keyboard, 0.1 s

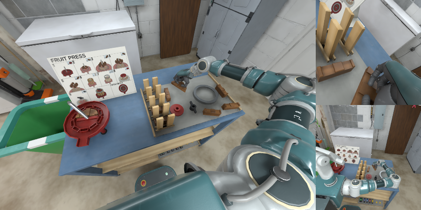R 146 507 514, -3 100 -4, -72 0 70, 10, tips 18 28 107, 18 63 108, 6 44 63, -10 41 56, -22 41 51. Base. Head -18 55. Camera 587, 0 82 57, 100 0 0

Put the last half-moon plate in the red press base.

> a1 r21 x10 middle 0 1 -1 ring 0 2 -1
